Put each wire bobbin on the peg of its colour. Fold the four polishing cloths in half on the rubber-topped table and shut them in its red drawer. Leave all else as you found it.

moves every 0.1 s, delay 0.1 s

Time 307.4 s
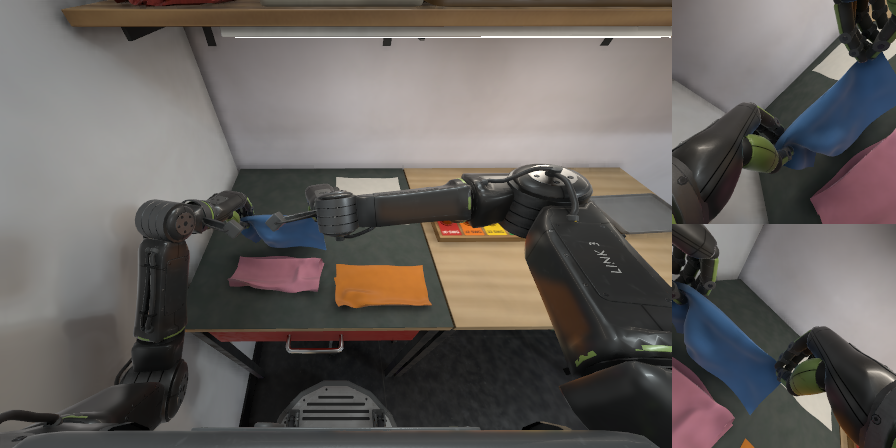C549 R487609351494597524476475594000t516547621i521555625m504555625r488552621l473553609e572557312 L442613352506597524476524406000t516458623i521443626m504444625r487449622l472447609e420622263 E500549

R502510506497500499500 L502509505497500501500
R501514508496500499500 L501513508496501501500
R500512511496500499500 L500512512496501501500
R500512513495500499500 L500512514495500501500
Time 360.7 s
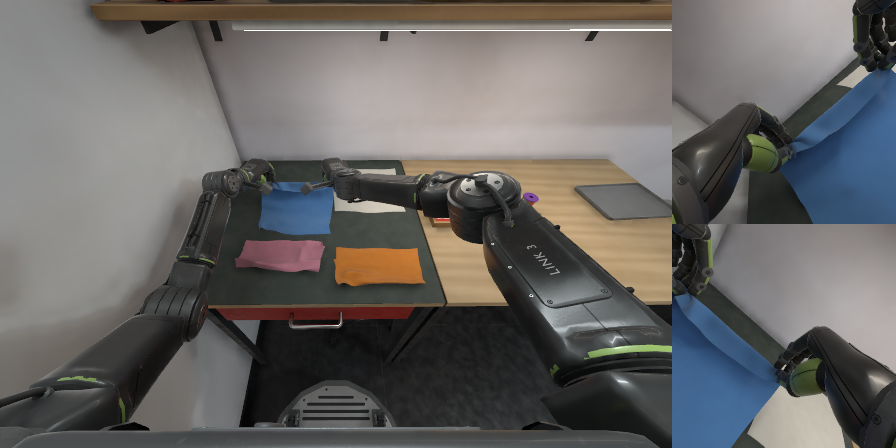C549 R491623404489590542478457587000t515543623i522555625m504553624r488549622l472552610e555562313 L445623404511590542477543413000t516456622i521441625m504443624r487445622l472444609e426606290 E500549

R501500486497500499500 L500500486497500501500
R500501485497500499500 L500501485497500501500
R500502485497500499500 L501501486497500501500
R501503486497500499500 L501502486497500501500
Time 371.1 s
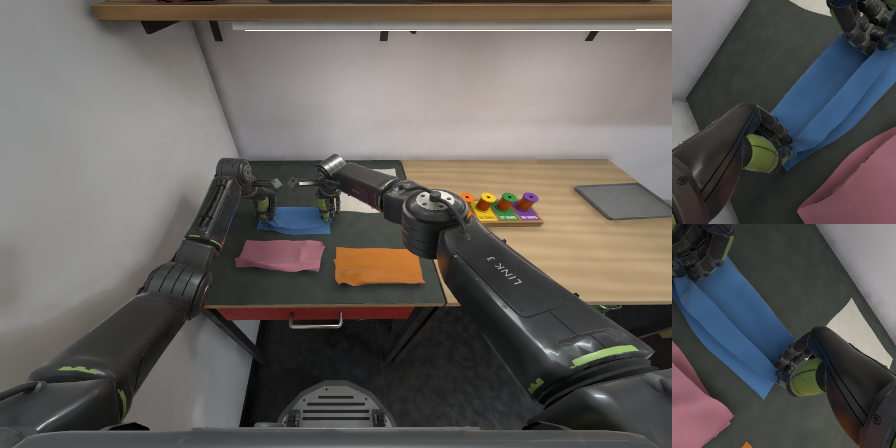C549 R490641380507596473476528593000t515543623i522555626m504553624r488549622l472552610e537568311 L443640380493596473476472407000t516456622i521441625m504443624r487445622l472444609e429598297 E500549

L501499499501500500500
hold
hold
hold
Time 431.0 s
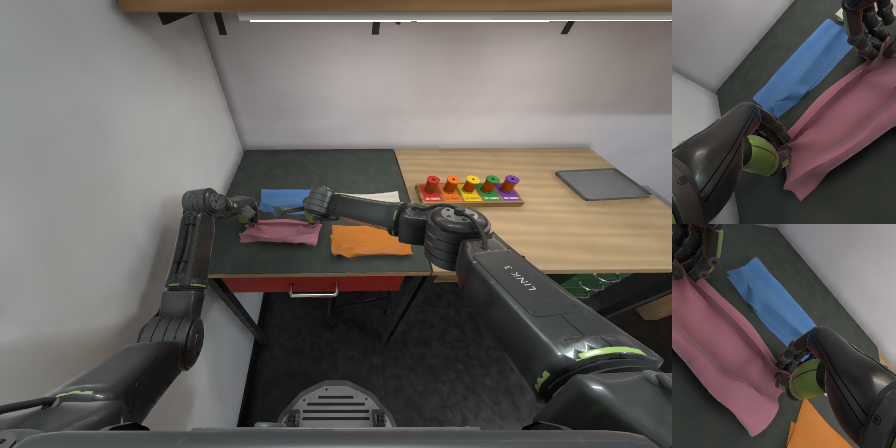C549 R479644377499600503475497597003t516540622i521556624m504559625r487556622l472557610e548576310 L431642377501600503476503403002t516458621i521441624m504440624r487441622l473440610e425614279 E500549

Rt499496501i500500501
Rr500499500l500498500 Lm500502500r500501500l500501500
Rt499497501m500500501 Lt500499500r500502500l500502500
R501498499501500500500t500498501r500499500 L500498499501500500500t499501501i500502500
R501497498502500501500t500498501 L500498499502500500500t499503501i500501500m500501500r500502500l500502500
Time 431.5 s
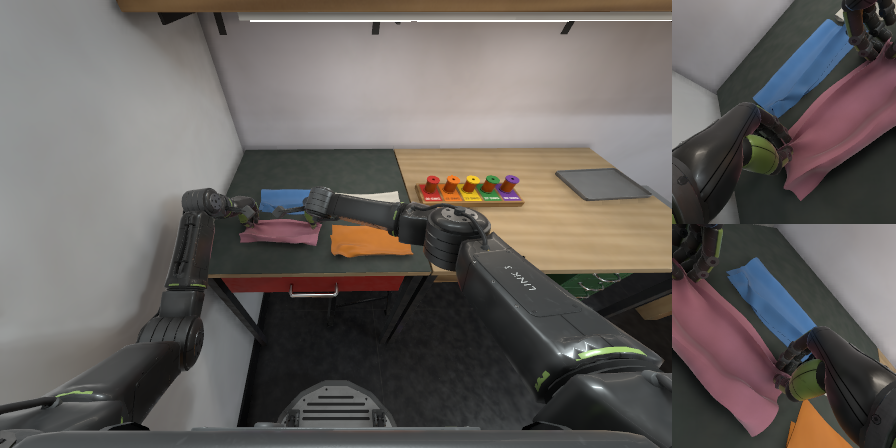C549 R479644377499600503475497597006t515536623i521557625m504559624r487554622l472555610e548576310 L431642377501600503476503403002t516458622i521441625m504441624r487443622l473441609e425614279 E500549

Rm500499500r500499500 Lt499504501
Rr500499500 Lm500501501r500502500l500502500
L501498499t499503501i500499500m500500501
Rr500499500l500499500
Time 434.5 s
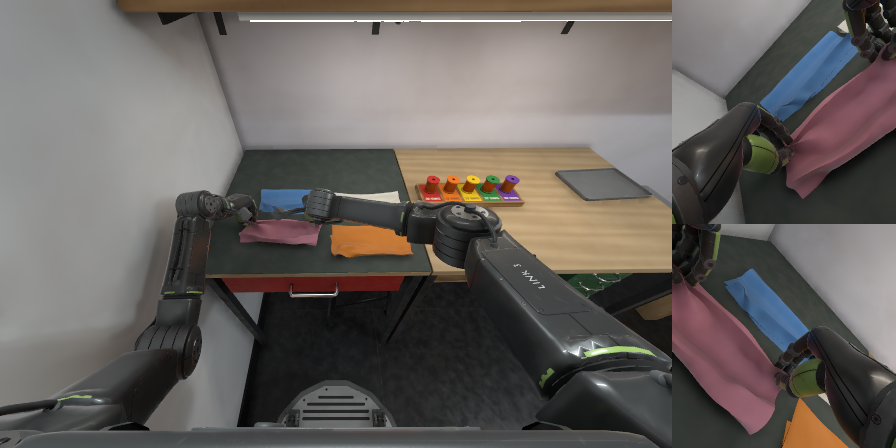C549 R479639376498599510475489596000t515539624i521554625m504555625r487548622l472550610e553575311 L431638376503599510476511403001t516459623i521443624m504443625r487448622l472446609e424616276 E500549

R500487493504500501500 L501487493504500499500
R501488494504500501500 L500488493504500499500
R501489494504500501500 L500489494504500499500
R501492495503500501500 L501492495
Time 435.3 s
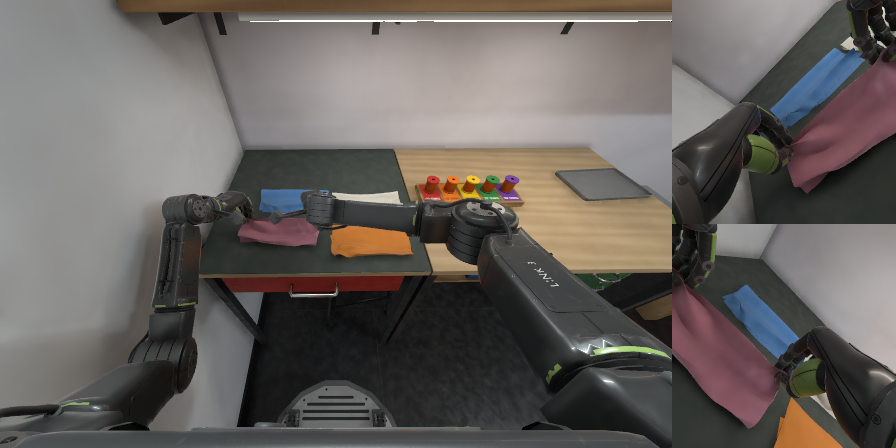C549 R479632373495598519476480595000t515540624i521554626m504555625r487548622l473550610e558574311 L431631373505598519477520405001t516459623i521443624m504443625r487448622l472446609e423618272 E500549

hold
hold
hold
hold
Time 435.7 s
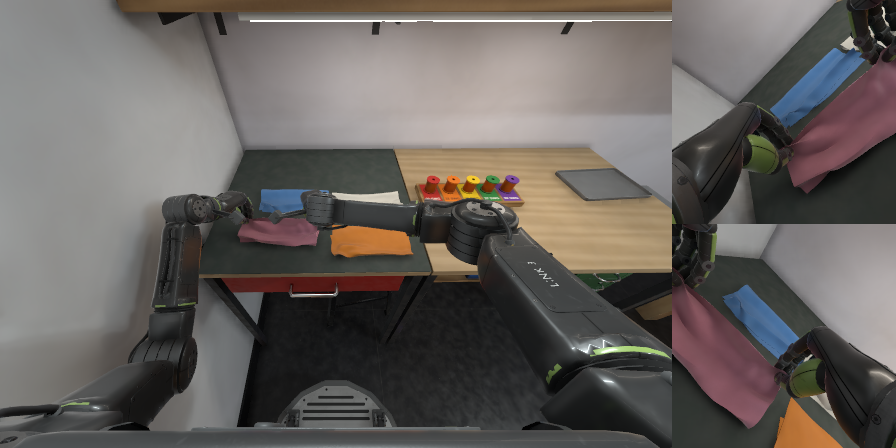C549 R479632373495598519476480595000t514540624i521553625m504555625r487548622l473550610e558574311 L431631372505598519477519405001t516459623i521443624m504443625r487448622l472446609e423618272 E500549

hold
hold
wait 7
R501498497 L501498498501500500500
R501497496e501504499 L501497496
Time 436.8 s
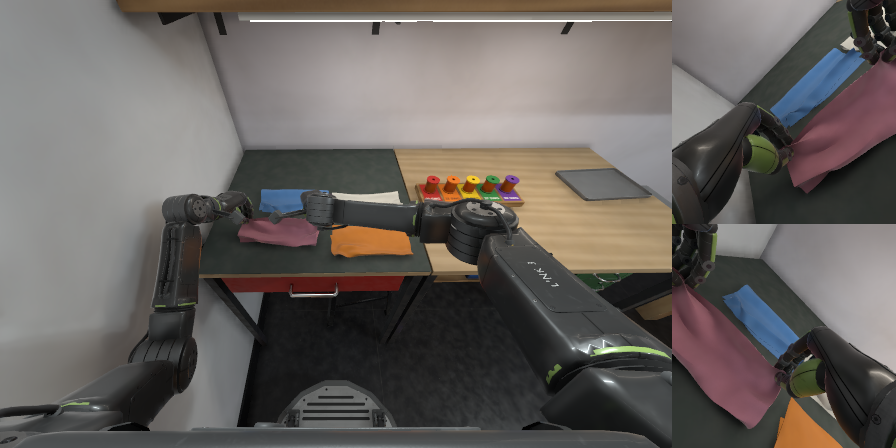C549 R479632372495598519476480595000t514540623i521553625m504555625r487548622l473550610e558574311 L431631372505598519477520405001t516459623i521443624m504443625r487448622l472446609e423618272 E500549

R501495494501500500500 L501495493501500500500
R501494492502500501500 L501494490501500500500
R500492490503500501500 L501493489502500500500
R501493489 L501492488502501500500
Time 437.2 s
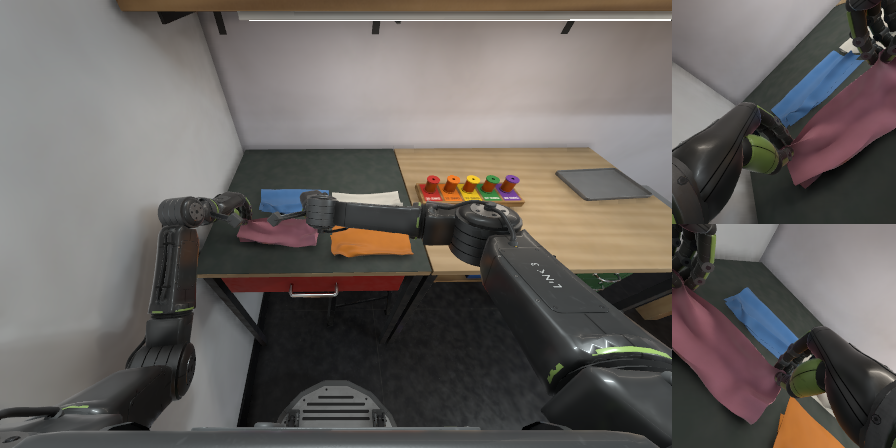C549 R479630370495598521476478595000t514540623i521553625m504555625r487548622l473550610e559574311 L431629370505598521477521405001t516459623i521443624m504443625r487448622l472446609e423619269 E500549

R501493489502500500500 L501492487502501499500
R501493488502500501500 L500493487502500499500
R500494487502500501500 L501495487
R501496486 L502495487501500500500
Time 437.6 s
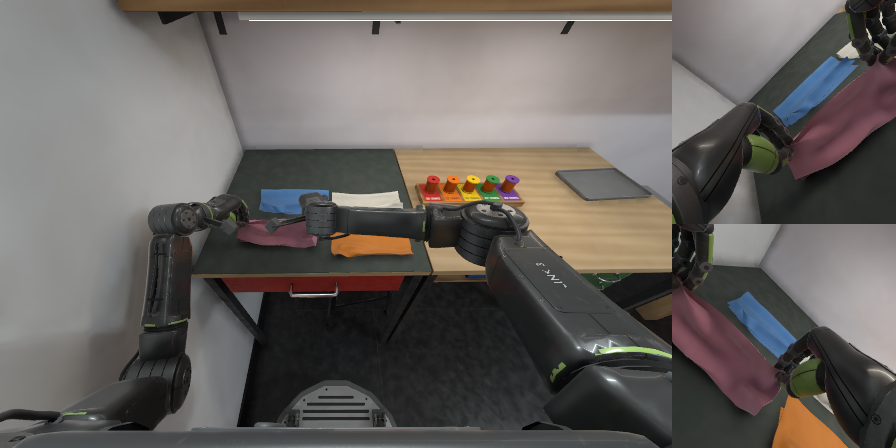C549 R479628366494597524476475594000t514540623i521553625m504555625r487548622l473550610e562574311 L431627365506597524477525406001t516459623i521443625m504443625r487448622l472446609e422621265 E500549

R501497485501500500500 L501496486502500500500e503504489
R501497485 L501497486
R501498486501500501500 L501498486501500500500
R501499486 L501498487
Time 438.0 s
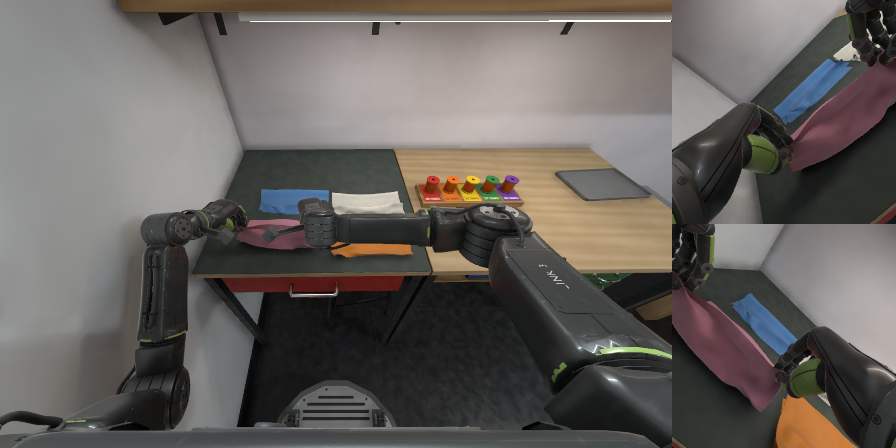C549 R479626360494596526476474593000t514540623i521553625m504555625r487548622l473550610e563575310 L431626360506596526477527406001t516459623i521443625m504443625r487448622l472446609e422623260 E500549

R501499487501500500500 L501498489
R500500489 L501499489
R501501489 L501500490
R501501489 L501501491
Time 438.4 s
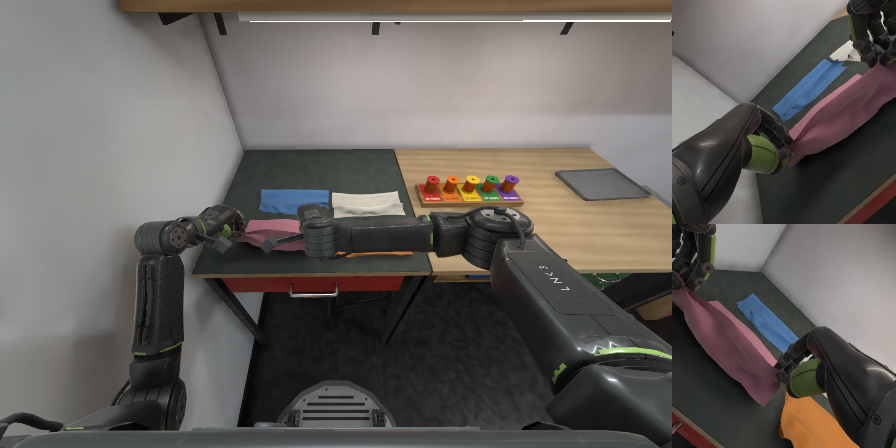C549 R479627354493596527476472593000t514540623i521553625m504555625r487548622l473550610e564576310 L431626354506596526477527407001t516459623i521443625m504443625r487448622l472446609e422625255 E500549

R501500491 L501501491
R501500492 L501500492501500500500
R501500494 L501500494
hold
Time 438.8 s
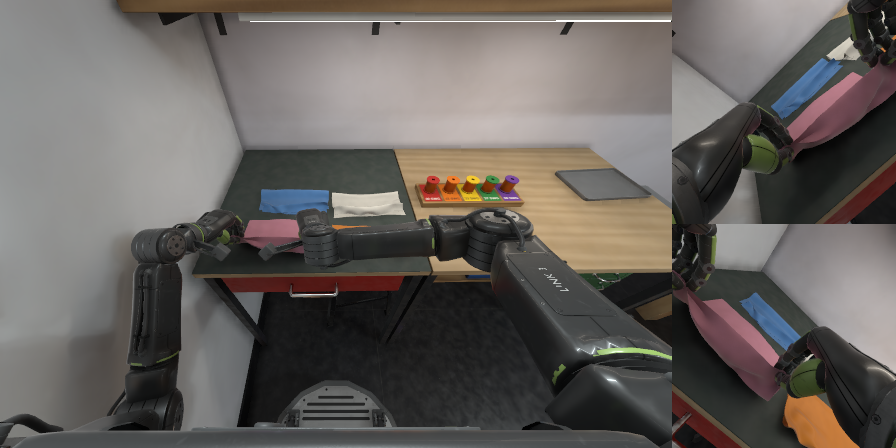C549 R479627351493596527476472593000t514540623i521553625m504555625r487548622l473550610e565577310 L431627351506596527477528407001t516459623i521443625m504443625r487448622l472446609e422625252 E500549

hold
R501499499
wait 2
R501499500
R501499501502500500500e499492503 L501499501501500499500
R500499502504500501500e496480507 L501499503504500499500
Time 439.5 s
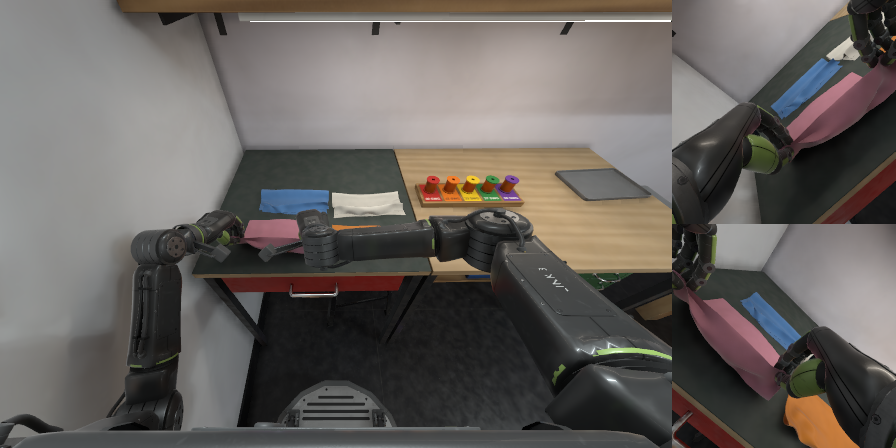C549 R479628351493596527476472593000t514540623i521553625m504555625r487548622l473550610e565577310 L431627351506596527477528407001t516459623i521443625m504443625r487448622l472446609e422626251 E500549

R500499504505499502500e493470509 L501499506506500499500
R499499506506499502500e486461510 L501500507506500498500
R501500507507500502500e479455509 L501500508507500498500
R501501507507500502500e473457505 L501501508507500499500
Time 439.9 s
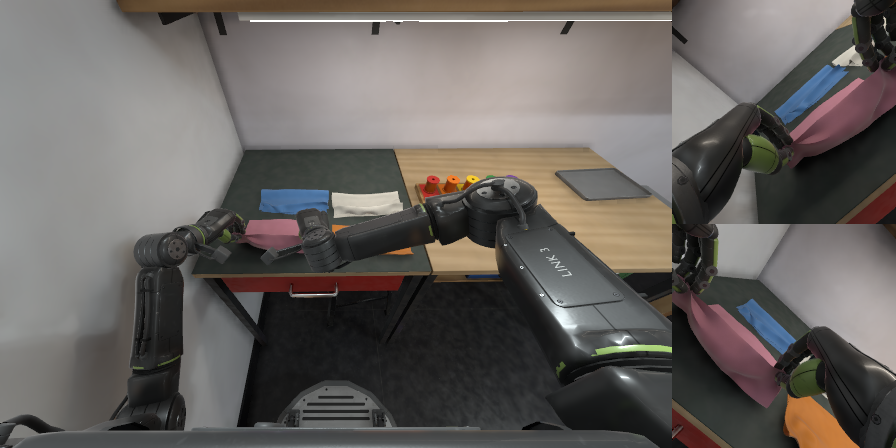C549 R478628353491593535476464590000t514540623i521553625m504555625r487548622l473550610e561564313 L431627354509593535478536409001t516459623i522443625m504443625r487448622l472446609e423626250 E500549

R502500508507500502500e468459502 L502500508507500498500e506501497
R501501507506500502500e462462498 L502501508507500498500t500491497
R502503506506501501500e462472495 L501503507507500499500
R502500507506501501500e464479493 L500501508507500499500i499506498
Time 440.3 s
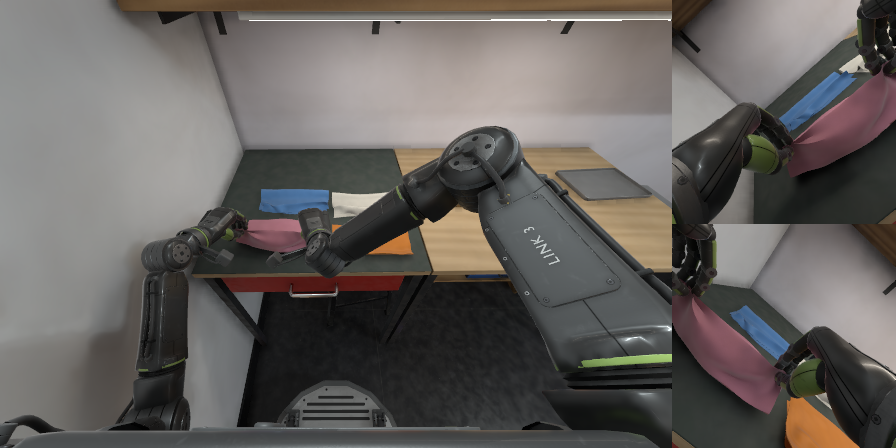C549 R479629357488589544477454586000t514540623i521553625m504555625r487548622l473550610e547546314 L432627359511589544479546414001t516459623i522443625m504443625r487448622l472446609e425627249 E500549

R501501507506500502500e466487492 L500503508507500499500
R501501504504500501500e477494494 L501504507506500498500
R501499502502501500500 L501503506506500498500
R501499500
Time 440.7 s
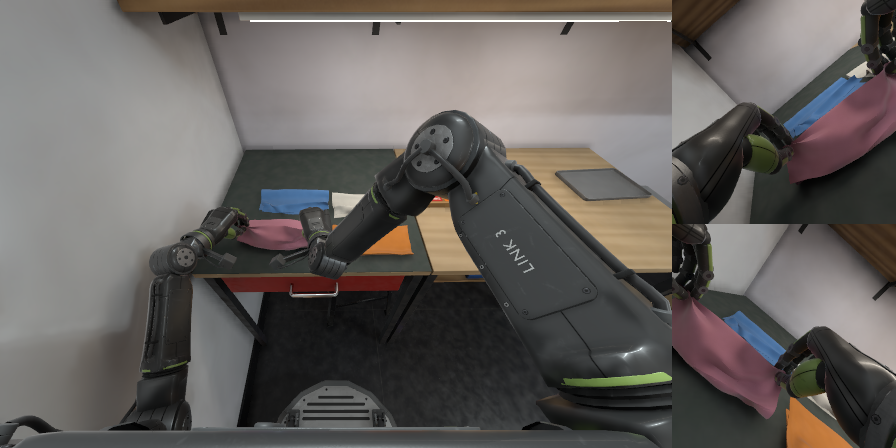C549 R479630361487585551479447582000t514540623i521553625m504555625r487548622l473550610e534539311 L432629363514584553480554419001t516459623i521443625m504443625r487448622l472446609e426627248 E500549

L501499501
L501498500
hold
hold
hold
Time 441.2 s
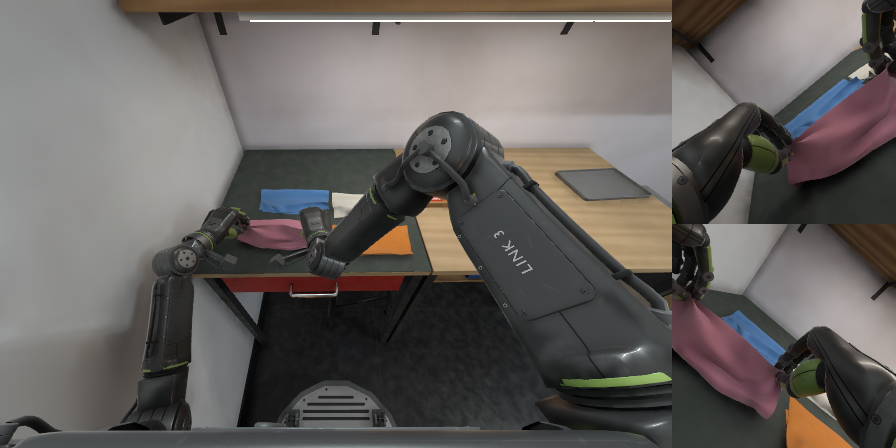C549 R479630361488585551479447582000t514540623i521553625m504555625r487548622l473550610e534540311 L431630364514583554480556420001t516459623i521443625m504443625r487448622l472446609e426627248 E500549

R501499500 L501499499
R501500501 L501499501499500501500
R502501503499500500500e505504502 L501500503498500501500
R502502504498499500500e508506503 L501501505497500501500
R501503506497499500500e507504502 L501502507496500501500
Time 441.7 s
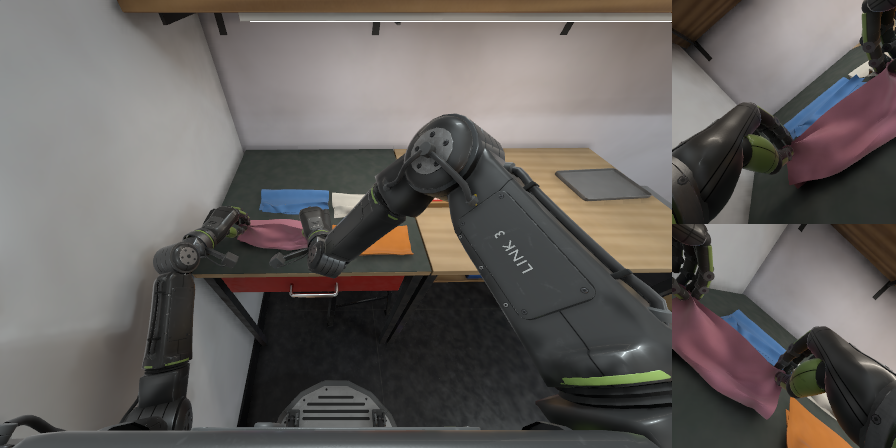C549 R479630362488586550479448583000t514540623i521553625m504555625r487548622l473550610e535541312 L431630365513584553480554418001t516459623i521443625m504443625r487448622l472446609e426627249 E500549

R501503507497500499500e507505502 L501502508495500502500
R501502507497500499500e509508503 L500502507495500502500
R501503507497500500500e507506502 L500502507496500501500
R502504507498500500500e505509502 L501502507497500501500
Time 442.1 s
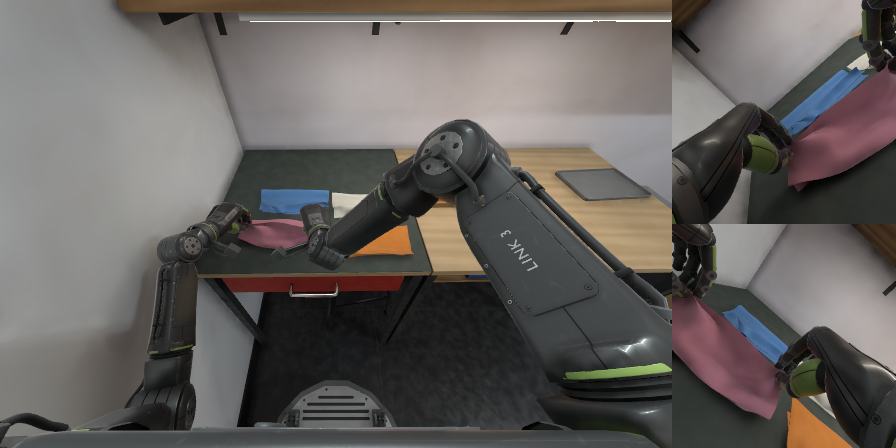C549 R479632365488588546478453585000t514540623i521553625m504555625r487548622l473550610e538543313 L431632368511588546478548415001t516459623i521443625m504443625r487448622l472446609e426626254 E500549

R501503506499500500500e506510502 L501502508498500501500
R501502507499500500500e507510502 L501502508
R501503507e505508501 L501504507499500500500
R501503507499500500500e503509501 L501503507499500500500
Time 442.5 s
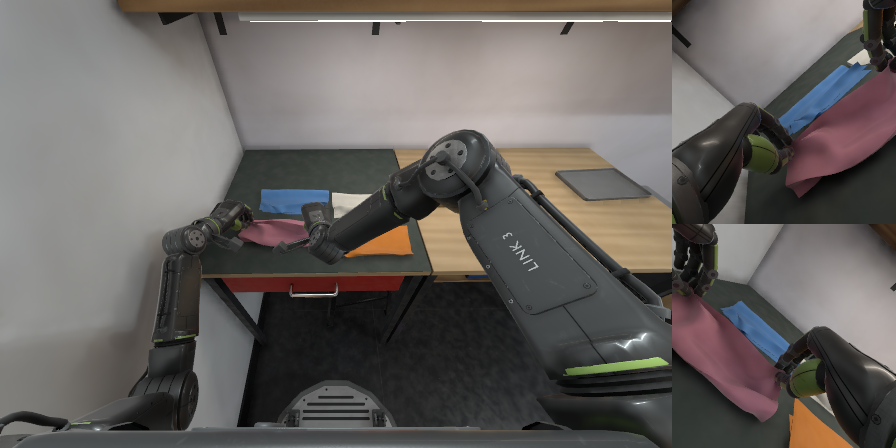C549 R479634369489589544478455586000t514540623i521553625m504555625r487548622l473550610e541547313 L431634372511589544478545413001t516459623i521443625m504443625r487448622l472446609e426625258 E500549

R501504505498500500500e505509501 L501503506499499501500
R501503504498500499500e505508501 L501503504499499501500
R501504503e506509500 L501503503498500500500
R501504502499500500500e503511501 L500503502498500501500
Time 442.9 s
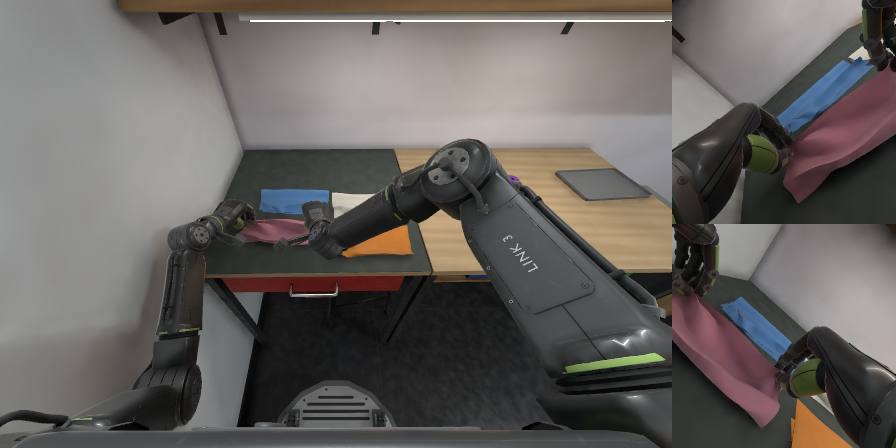C549 R479637371490590541477457588000t514540623i521553625m504555625r487548622l473550610e543550314 L431636374510590542478543412001t516459623i521443625m504443625r487448622l472446609e427624261 E500549

R501505500498500500500e504508500 L501504500498500501500
R501504499497500499500e504506500 L501503498498500501500
R501503498497500499500e505506500 L501502497497500501500
R501505496497500500500e505507500 L501505496496500501500
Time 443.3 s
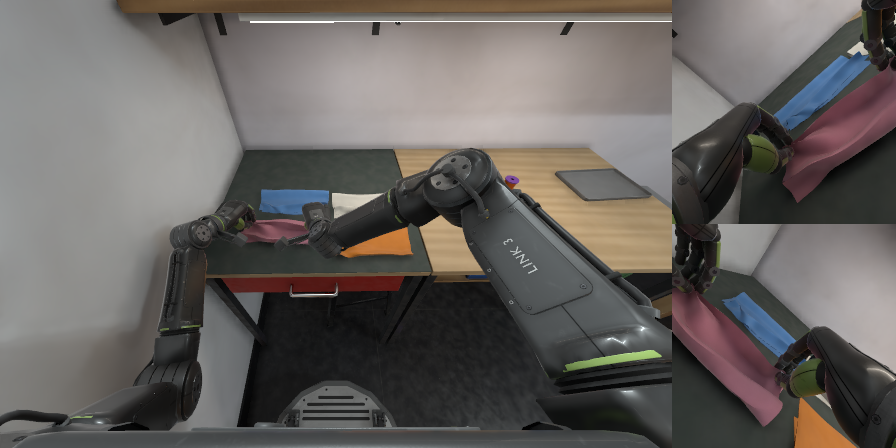C549 R479639371490592538477461589000t514540623i521553625m504555625r487548622l473550610e544553314 L431638375509592538478539411001t516459623i521443625m504443625r487448622l472446609e426623263 E500549

R501503496496500500500e504504500 L501502496496500501500
R500502496496500499500e502504500 L501501495496500501500
R501501496497500499500e504504500 L501500496496500501500
R501500496497500499500e505504500 L501500497497500501500
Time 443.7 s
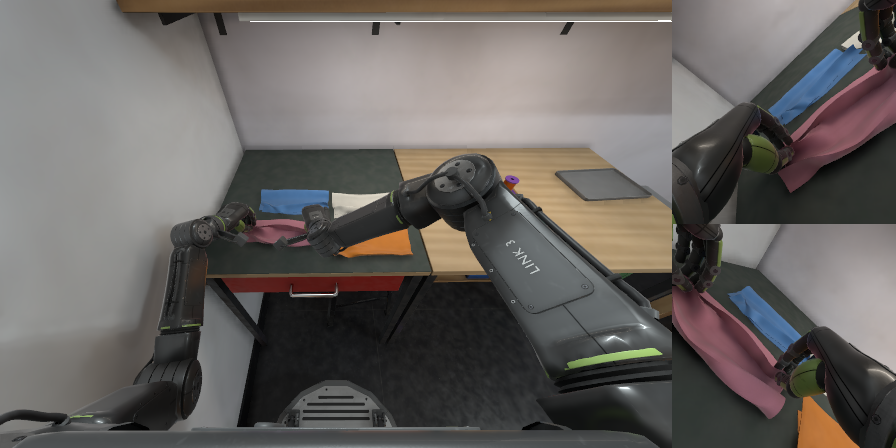C549 R479641370491594533476466591000t514540623i521553625m504555625r487548622l473550610e546555314 L431640373508594533477534409001t516459623i521443625m504443625r487448622l472446609e426623263 E500549

R501500497497500499500e504505500 L501500497497500501500
R501500498498500500500e503505500
R501500498499500500500e502505500
Re501505500
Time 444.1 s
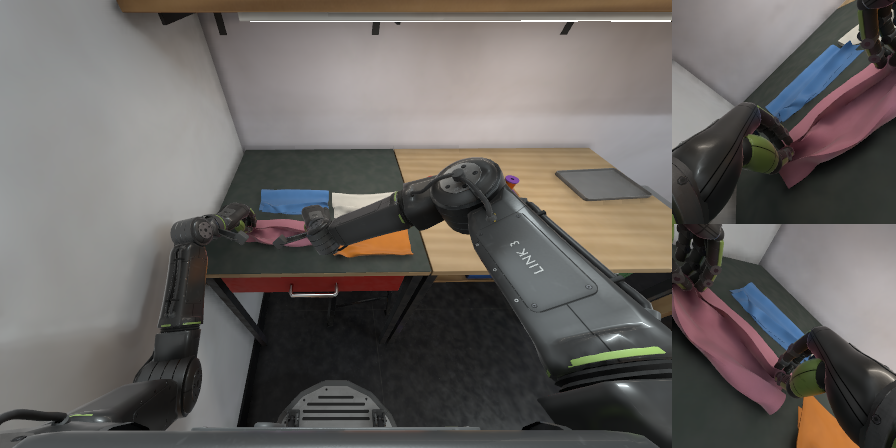C549 R479641369492595529476470592000t514540623i521553625m504555625r487548622l473550610e548557314 L431640372507595529477530407001t516459623i521443625m504443625r487448622l472446609e426623264 E500549

hold
hold
hold
R501500500499500500500 L501499499499500500500
R501500500498500500500e501504500 L501499499498500500500
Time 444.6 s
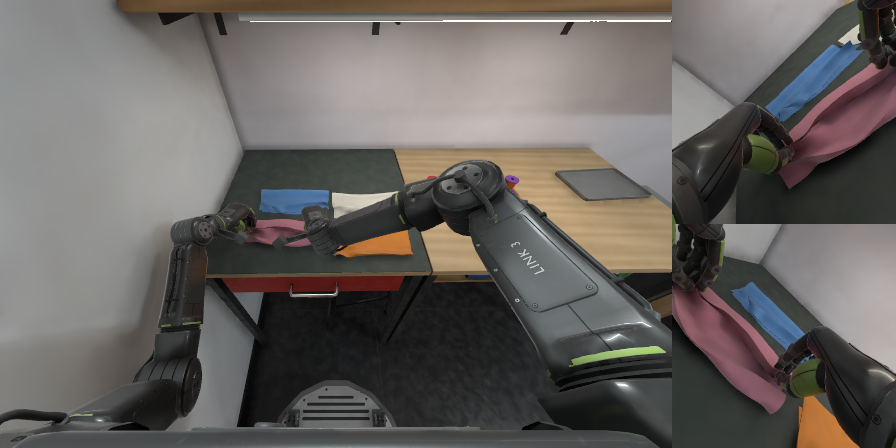C549 R479641369493595529476470592000t514540623i521553625m504555625r487548622l473550610e549558314 L431640372507595529477530407001t516459623i521443625m504443625r487448622l472446609e426623264 E500549

R501499501497500499500t502508497i500495498m500498499r500502500l500502500e502506500 L501499501496500501500t500494498i500504499m500503499r500499500l500498500
R501500502495500499500t502499500i500503500m500503500r500507500l500508500e500504500 L501499503495500502500t500503500i500499500m500499499r500493500l500494500
R501500503493500498500t501493501i500508500m500506500r500513501l499510500e498502500 L501498504494500502500t499508501i500496500m500496500r500493499l499491500
R500500504493500498500t501492501i500508500m500506500r500510500l499512500 L501499503493500502500t499511501i500493500m501494500r500490500l500492500
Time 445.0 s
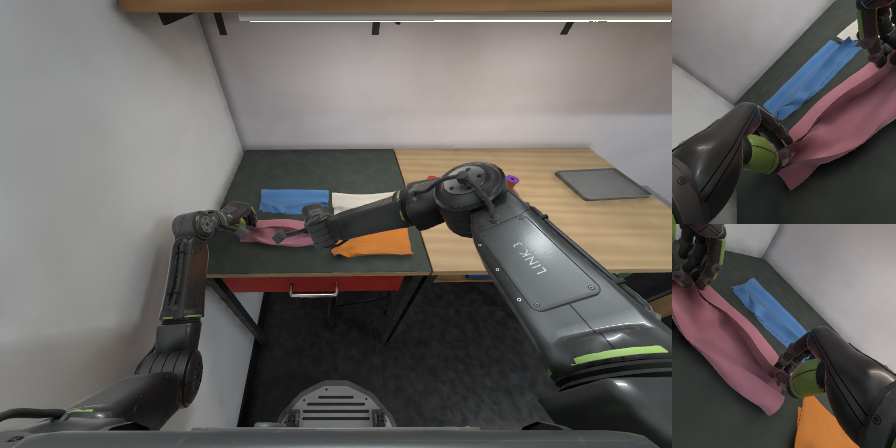C549 R479642370494597523476476594001t515540623i521555625m504556625r487552622l473554610e549559314 L431641373505597523476523406003t516460623i521443625m504442625r487444622l472443609e426622267 E500549

R500499504493500498500t500489501i500509500m500508500r500508499l500506500e496503500 L501499503493500502500t499510502i500493501m500494501r500492500l500493500
R500497503494500499500t500494500m500505500r500506499l500507500e497502500 L501498503493500502500t500508501i500494501m500494500r500492500l501493500
R501499502494500499500t500494500i500506500m500506500r500507500l501507500e499503499 L501498503494500501500t500505500i500495500m500495500r500495500l500494500
R501498503495500499500t500495500i500505500m500504500r500507500l500507500 L501498503495500501500t500504500i500496500m500496500r500495500l500495500
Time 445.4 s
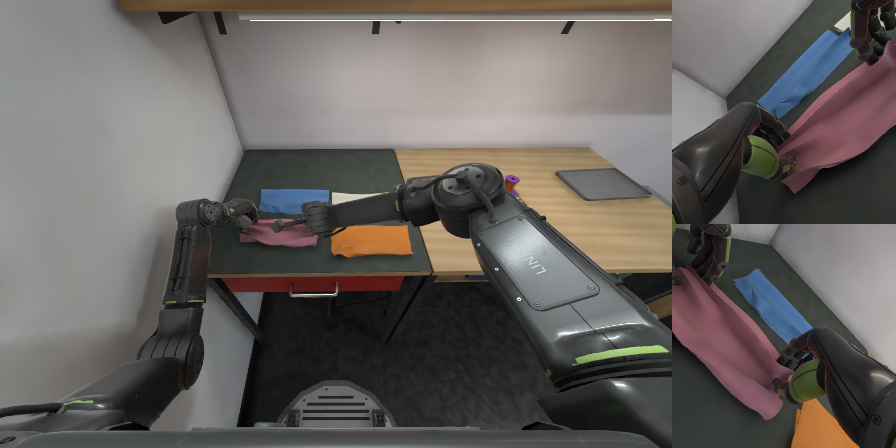C549 R479642371497599513475487596020t515529624i521564625m504564625r487563621l472565610e549559314 L431641374503599512476512404022t515472625i521435626m504435625r487434621l472433609e426618273 E500549

R501498503495500499500t500495500i500505500m500505500r500506500l500506500e498505499 L501498503495500502500t500504500i500496500m500496500r500496500l500496500
R501497503496500499500t500495500i500505500m500505500r500505500l500505500 L500497503496500502500t500505500i500495500m500495500r500495500l500495500
R502498502496500499500t500496500i500504500m500505500r500504500l500505500e498504499 L501497502497500501500r500496500l500496500
R500496501497500499500t500496500i500503500r500503500e498505499 L501496501497500501500t500504500i500497500m500497500r500497500l500496500
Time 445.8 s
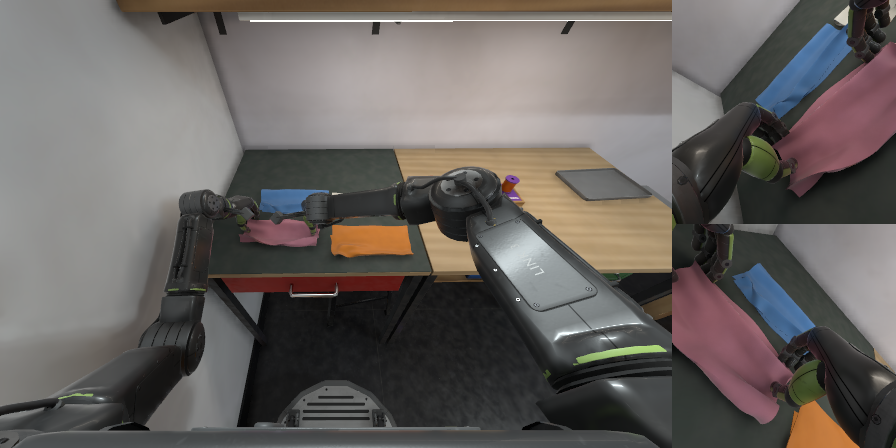C549 R479642372498600506475494597030t515524624i521570625m504570625r487570621l472572610e548560314 L431641376501600506476506403030t515476624i521430625m504430625r487430621l472428610e426615278 E500549

R501493501 L501493501498500500500
R501491500499500500500i500501500m500501500r500502500l500501500 L501491500499500500500i500499500m500499500r500499500
R501489500i500501500r500501500 L501489500i500499500
R501487499 L501488500
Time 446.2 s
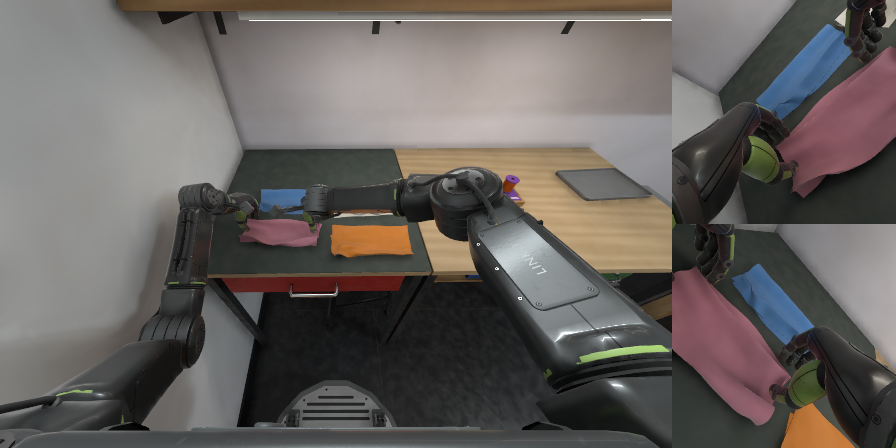C549 R479639373499600502475498597037t515521624i521573625m504573625r487574621l472575610e548560313 L431638376501600502476502403037t514479624i521427625m504427625r487427622l472424610e425614280 E500549

R501485499501500500500 L501486498
R501484499 L501484497501500500500
R501484498501500501500 L501483497
R501483497 L501483497501500500500
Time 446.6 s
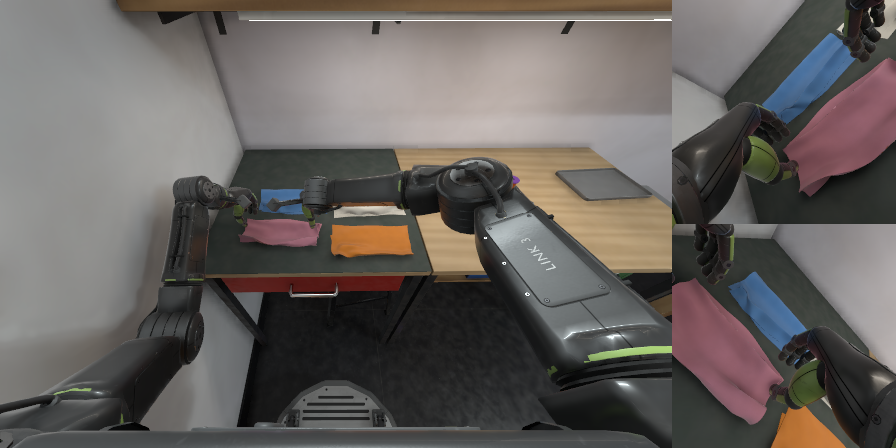C549 R479633373499600503475497597037t515521624i521573625m504573625r487574621l472575610e549557314 L431632376500600503476503403038t514479624i521427625m504427625r487426622l472424610e425613281 E500549

R501484498501500500500 L501484497
R501487498502500500500 L501486497501500500500
R501490498 L501490498
R502494499 L501494498
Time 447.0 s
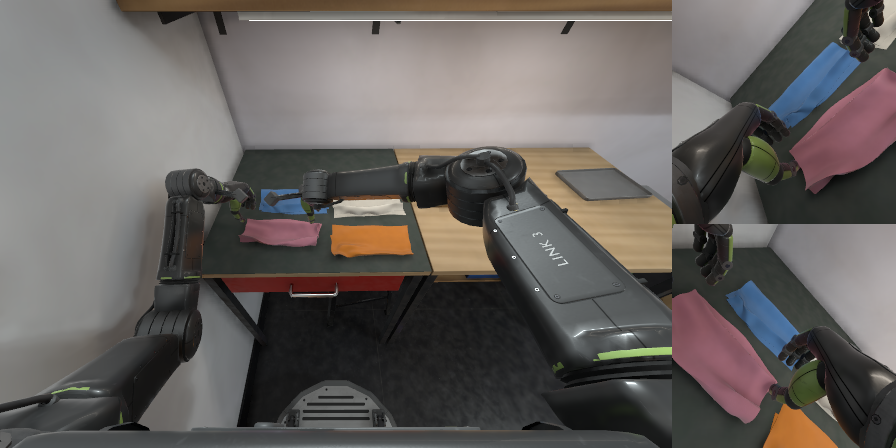C549 R479627373499600505475494597037t515521624i521573625m504573625r487574621l472575610e551553314 L431626375501600505476505403038t515479624i521427625m504427625r487426622l472424610e424612282 E500549

R501497499
hold
L501498499
hold
E499500
E486501
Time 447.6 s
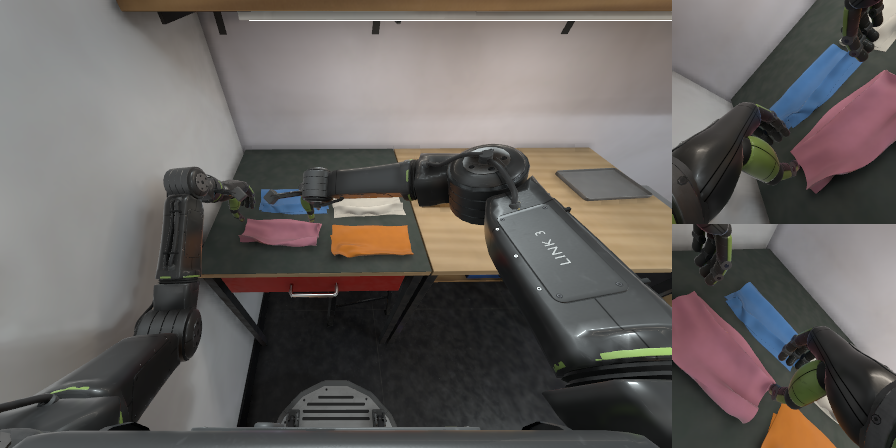C549 R479626373499600505475495597037t515521624i521573625m504573625r487574621l472575610e551552314 L431625375501600504476504403038t514479624i521427625m504427625r487426622l472424610e424612282 E500549

E463504
E432507
E402510
E376512
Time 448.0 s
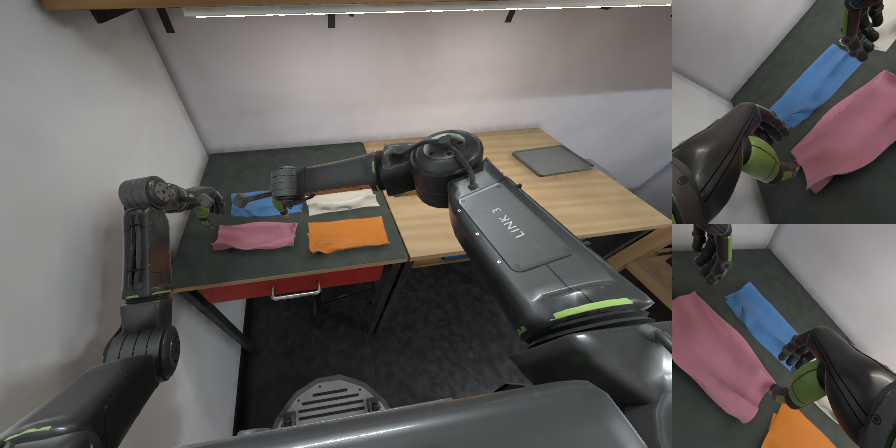C550 R453626367498600505458495590037t515521624i521573625m504573625r487574621l472575610e535552323 L406625360500600504494504400038t514479624i521427625m504427625r487426622l472424610e416611268 E489550

L501499499501500500500 E356514
E346516
E344516
E351515
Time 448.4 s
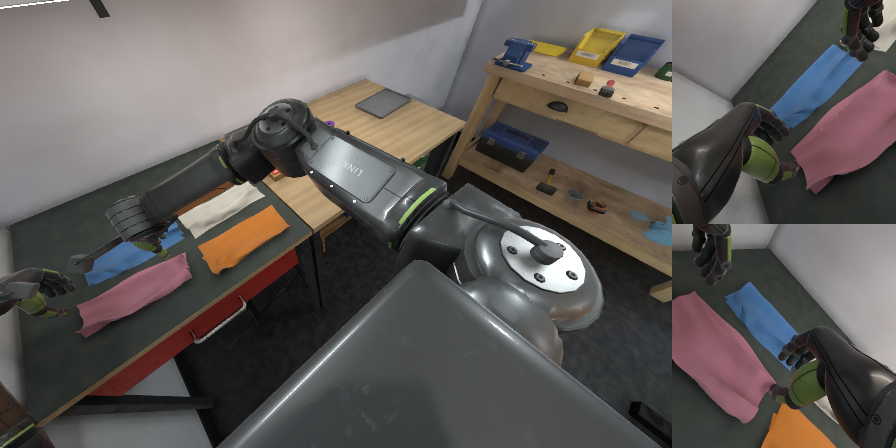C553 R382625315495600503413495548037t515521624i521573625m504573625r487574621l472575610e474550328 L348624282497600504554505416038t515479624i521427625m504427625r487426622l472424610e410610213 E453553

E367513
E390511
E420508
E453505
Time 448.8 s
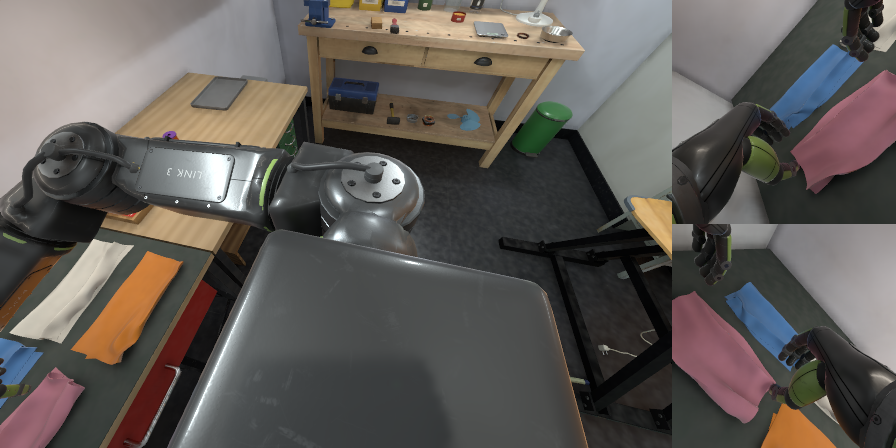C556 R356624247495600500400495498037t515521624i521573625m504573625r487574621l472575610e430550304 L343623201495600502589505454038t515479624i521427625m504427625r487426622l472424610e432610173 E423556

hold
hold
hold
hold
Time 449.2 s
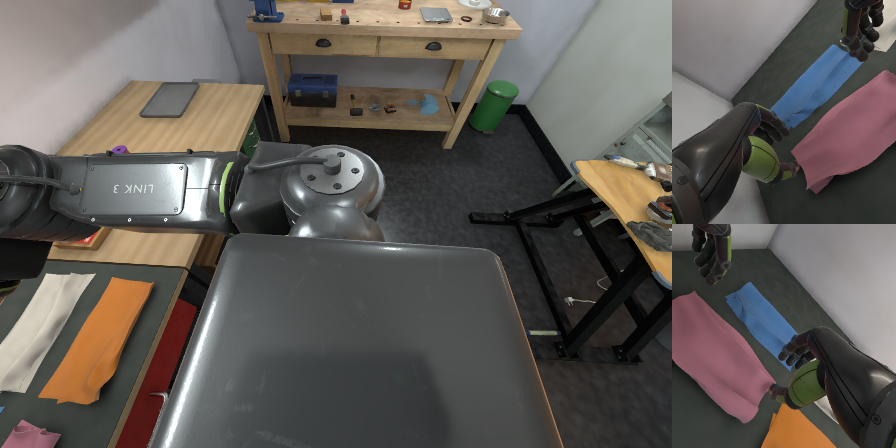C557 R356623224495600499402495482037t515521624i521573625m504573625r487574621l472575610e419549292 L350623177495600501595505469038t514479624i521427625m504427625r487426622l472424610e442609163 E414557

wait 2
E502500
E514499
E538499
E568498
E598497
